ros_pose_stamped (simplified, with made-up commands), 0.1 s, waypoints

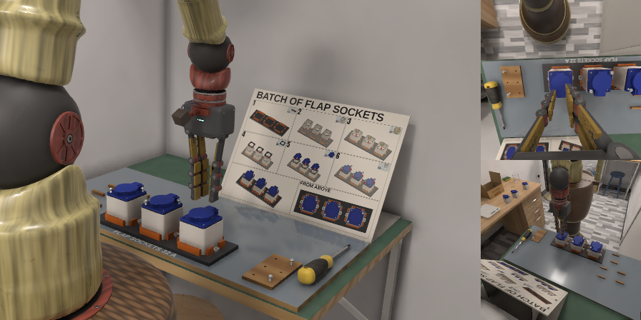R 546 145 137, 0 0 -100, -1 100 0, 22. Camera -309 -507 559, 79 53 -31, 57 -82 5
pose: {position: {x: 0.5457, y: 0.1452, z: 0.1373}, orientation: {x: -0.005, y: 1.000, z: 0.002, w: 0.002}}
gripper: {position: 0.0220}

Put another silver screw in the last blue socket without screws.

pose: {position: {x: 0.5185, y: 0.0097, z: 0.1092}, orientation: {x: -0.004, y: 1.000, z: 0.002, w: 0.000}}
